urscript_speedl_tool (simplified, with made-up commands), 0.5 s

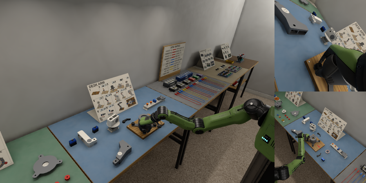R 100 783 913, 6 98 20, -97 0 26, 14, tips 15 26 124, 15 66 126, 6 45 70, -10 41 63. Base. Camera 826, 3 46 89, 100 -6 0

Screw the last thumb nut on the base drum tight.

speedl(in_tool([0.000, 0.000, 0.000, 0.00, 0.00, 0.00]), a=5)
rq_move(240)
set_thumb([-0.033, 0.019, 0.000])
set_index([0.031, -0.019, -0.001])
set_middle([0.000, 0.000, 0.000])
set_ring([0.000, 0.000, 0.000])
set_base([0.000, 0.000, 0.000])
